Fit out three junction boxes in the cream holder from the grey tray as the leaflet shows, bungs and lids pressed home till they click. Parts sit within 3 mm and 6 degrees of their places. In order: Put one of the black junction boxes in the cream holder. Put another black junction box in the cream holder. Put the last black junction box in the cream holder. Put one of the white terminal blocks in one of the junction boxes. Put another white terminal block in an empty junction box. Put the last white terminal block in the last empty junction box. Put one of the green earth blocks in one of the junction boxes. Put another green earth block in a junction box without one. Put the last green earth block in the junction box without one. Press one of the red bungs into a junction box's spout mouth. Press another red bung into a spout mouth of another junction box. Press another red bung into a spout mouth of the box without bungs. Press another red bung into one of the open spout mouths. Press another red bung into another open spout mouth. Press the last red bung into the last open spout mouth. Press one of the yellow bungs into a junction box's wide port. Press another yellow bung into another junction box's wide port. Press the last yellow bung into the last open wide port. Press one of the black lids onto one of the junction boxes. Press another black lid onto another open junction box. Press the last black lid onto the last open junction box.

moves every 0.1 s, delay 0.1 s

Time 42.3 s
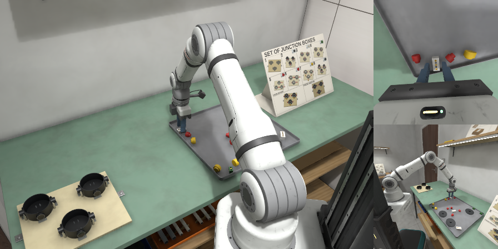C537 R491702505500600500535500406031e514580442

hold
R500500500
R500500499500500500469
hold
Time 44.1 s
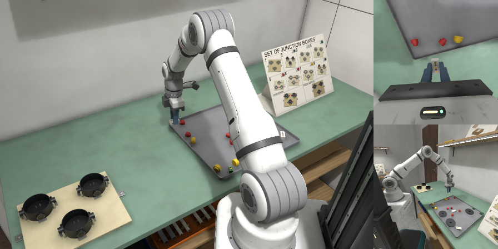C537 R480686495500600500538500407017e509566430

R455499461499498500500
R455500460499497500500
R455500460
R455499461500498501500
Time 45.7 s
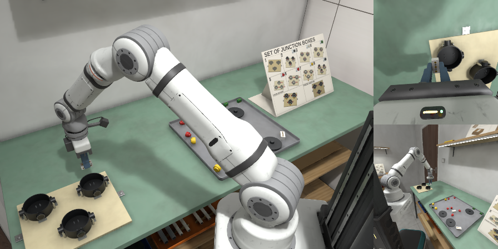C537 R407685430501600500549500413017e470569396

R456499460
R456501461499498500500
R457504463499498500500
R460508465500498500500
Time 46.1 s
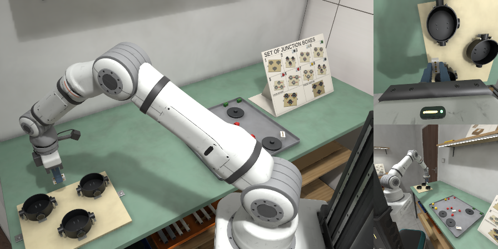C537 R389685414500600500551500414017e461577387

R469515472500498501500
R479520482
R490516492
hold
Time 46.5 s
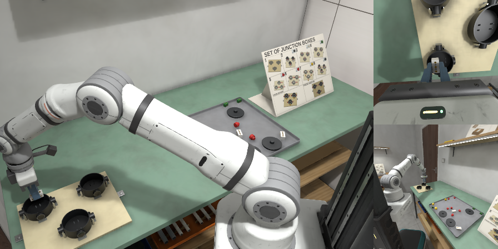C537 R378692404500600500553500415017e455586383

hold
hold
hold
hold
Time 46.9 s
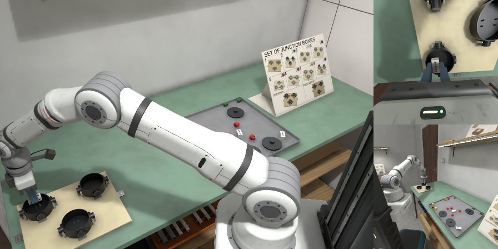C537 R378693404500600500553500415017e455586383

hold
R500507501
R500514501
R500517501
R499514500
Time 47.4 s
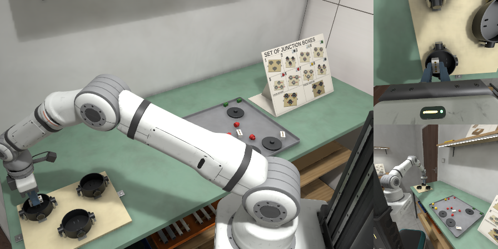C537 R378697404500600500553500415017e454589384

R500512500
R500510500
R500506500
hold
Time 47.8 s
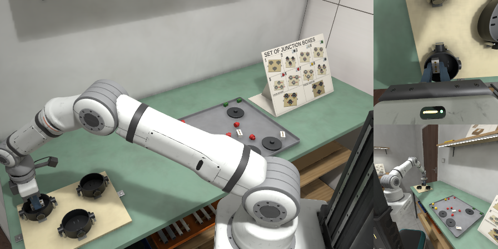C537 R377701404500600500553500415017e453591384

hold
R501502500500500500510
R501502500500500500505
hold
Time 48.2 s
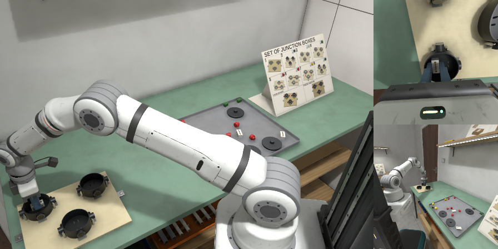C537 R378701404500600500553500415027e453591384

hold
hold
hold
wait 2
R500488500
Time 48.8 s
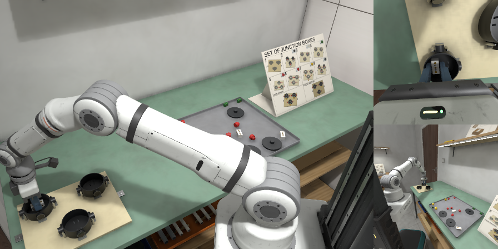C537 R378701404500600500553500415022e453591384

R501476501500501500500
R508465504500504500500
R519465509500508500509
R533472518500512500500
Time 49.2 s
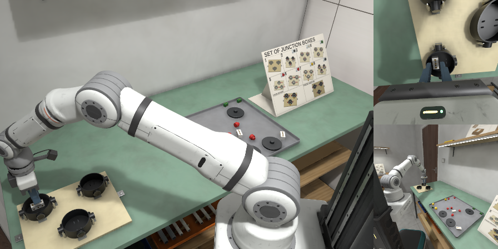C537 R381690406500600500549500413022e457582384

R545483525500515500500
R551492528500517500500
R552497528500517500500
R552499528500516499500
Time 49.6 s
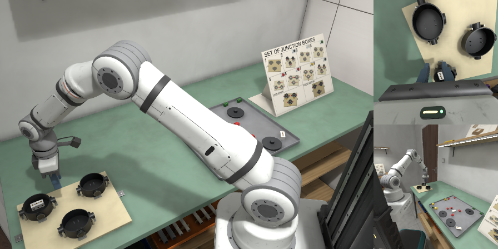C537 R400685417499600500528500404031e468568390

R552500528500516499500
R552500528500516499500
R553500528500516500500
R553499529500516500500
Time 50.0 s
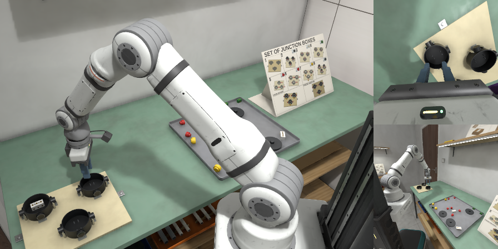C537 R421685428500600500506500400031e478560396

R553499529500517500500
R552500528500517499500
R552500528500516499500
R552500528500516499500
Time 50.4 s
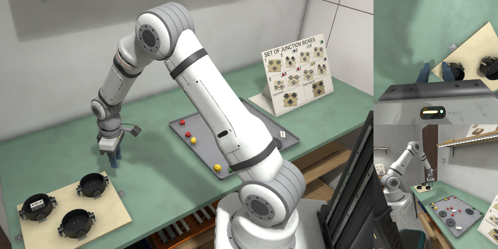C537 R442685440500600500482500402031e489555403

R553499528500516500500
R553500528500516500500
R553500528500516500500
R552500528500516499500
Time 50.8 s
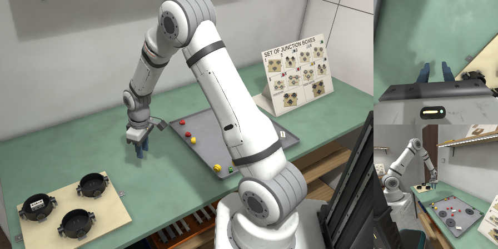C537 R464685451499600500460499408031e500552410

R552499528500517499500
R553499528501517499500
R553500528501516499500
R552500528500516500500
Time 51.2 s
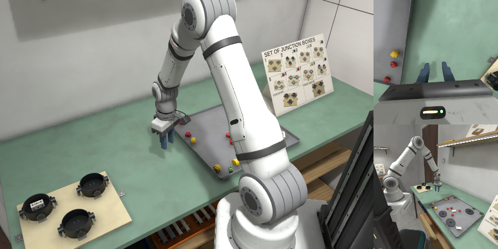C537 R485685463500600500440500420031e512551416

R552500529500516500500
R553500529500516499500
R553500528500516499500
R552500528500517499500
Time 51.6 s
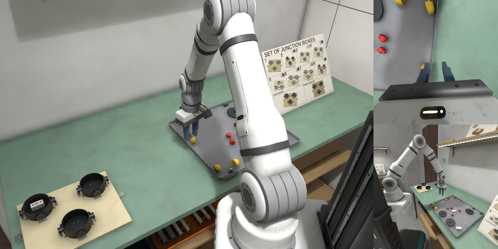C537 R506685475500600500424500436031e523552422

R552500528501517500500
R553500528500516500500
R553500528500516500500
R552500528500516499500
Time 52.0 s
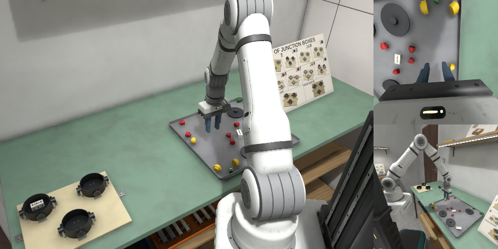C537 R527685486499600500411499455031e535555428

R551502527500516499500
R550506526501516499500
R546512524501515499500
R534520518500513500500
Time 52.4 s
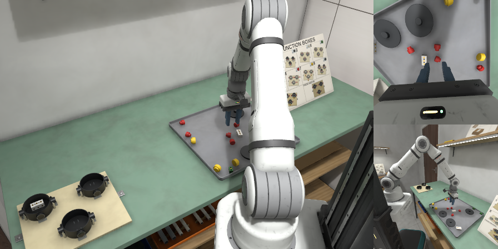C537 R547688497500600500403500476031e546561434

R520525511500510500500
R508519505500506499500
hold
hold
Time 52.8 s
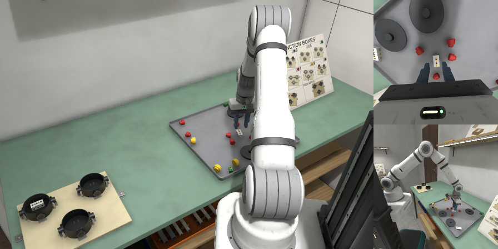C537 R552695500500600500401500486031e549567439

hold
R500500500
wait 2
R500507500
R499513499
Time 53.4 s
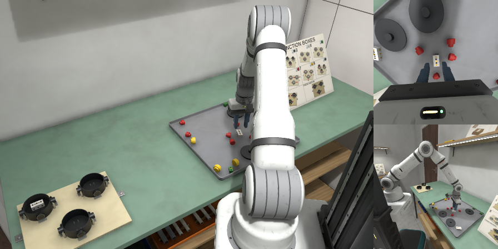C537 R552695500500600500401500485031e548567439

R499517499
R499516500
R500515500
R500512500
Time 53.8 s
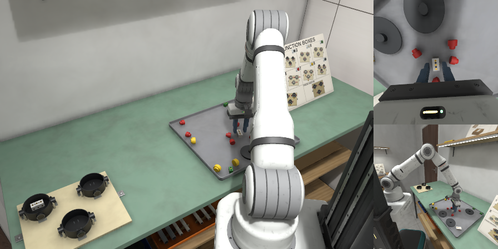C537 R552702500500600500401500485031e549571442

R500506500
hold
hold
R500500500500500501469
hold
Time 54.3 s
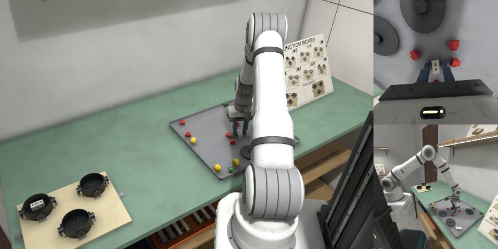C537 R552704500500600500401500485031e549572442

hold
hold
hold
hold
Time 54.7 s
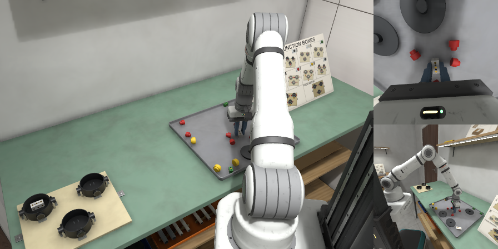C537 R552704500500600500401500485017e549572443

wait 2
R500488500
R499475499
R493463496501503499500
R484460491500507500500
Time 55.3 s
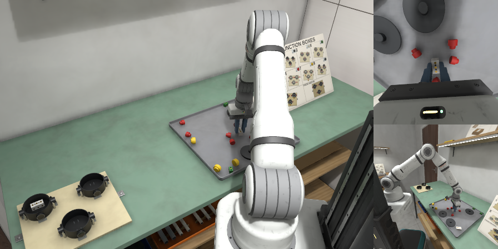C537 R552697500500600500401500486017e548567438

R468467485500510500500
R456478478499512500500
R448490473500512500500
R446496472500512500500
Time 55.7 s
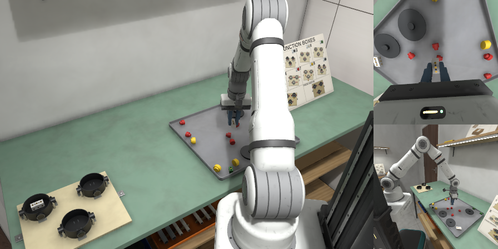C537 R538686493500600500400500500017e539557430

R446499472500512501500
R446499473499512501500
R446500472499512501500
R445500472500512500500
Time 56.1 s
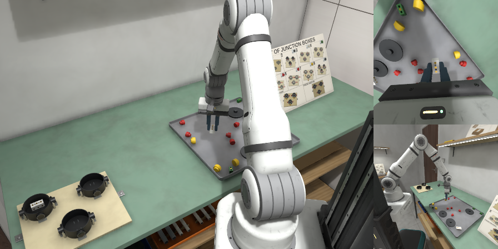C537 R519685483500600500401500515017e530554426

R445500472500512500500
R446500472500512501500
R446500472500513501500
R446500472500513501500
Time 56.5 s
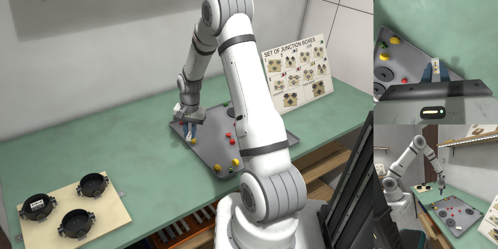C537 R494685470501600500406500534017e515552418

R446500472500512501500
R446500472499512501500
R446499473499512501500
R446499473500512501500
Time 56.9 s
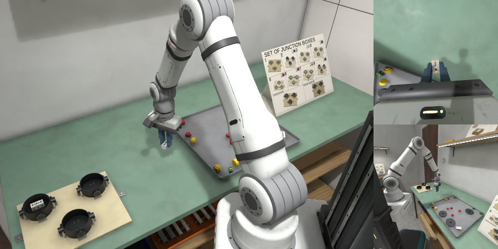C537 R473685458501600500413500550017e503552412

R446500472500512500500
R446500471500512500500
R446500472500512501500
R446500473500513501500
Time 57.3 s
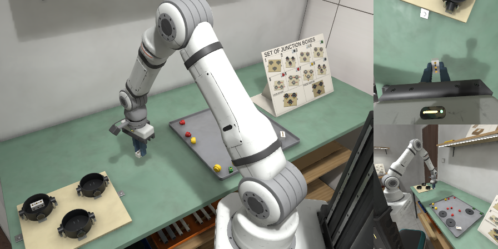C537 R451685446501600500423500564017e492555406

R447500472499513501500
R446501473500512501500
R448503473500511501500
R451507475500511500500
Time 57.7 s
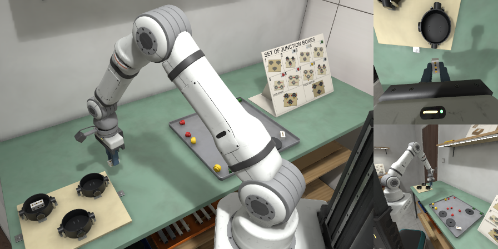C537 R429685435500600500435500576017e481560399

R462515480500510500500
R475520487500508501500
R488515494500505501500
R496506498
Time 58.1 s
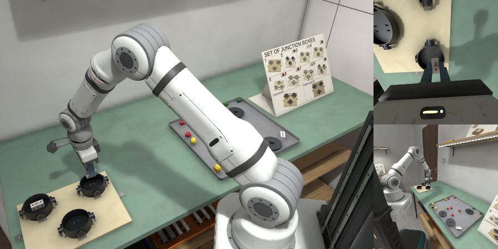C537 R415692428500600500446500584017e472567397

hold
hold
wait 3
R502507500
R503514500500499500500
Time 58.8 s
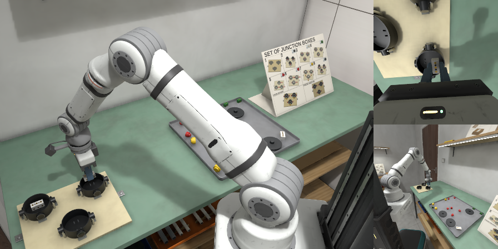C537 R415692428500600500447500585017e472568397

R502518500
R501515500
R501513499
R500511500
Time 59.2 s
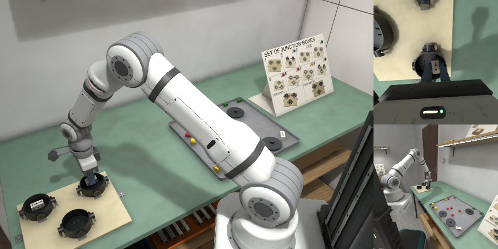C537 R416699428500600500446500584017e470571399

hold
R500502500
hold
hold
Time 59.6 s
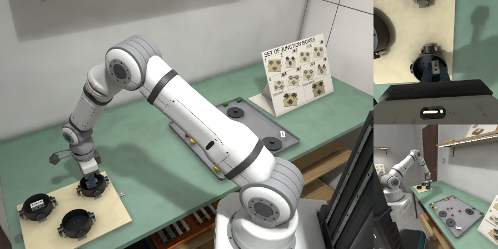C537 R416701427500600500446500584017e469572399

R500501500500500500510
R500501500500500500505
hold
R500499500
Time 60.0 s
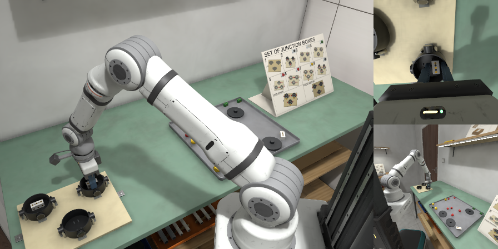C537 R416702427500600500446500584022e469573399

hold
hold
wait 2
R500489500
R501477500
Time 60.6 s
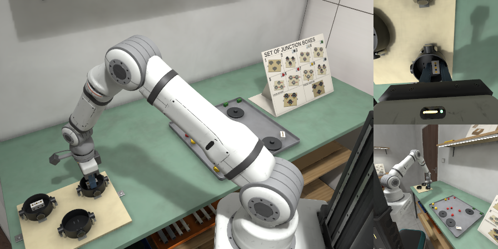C537 R416701427500600500446500584022e470572399

R508466503500498500500
R518465507500496500509
R533472513500495500500
R546482517500494500500
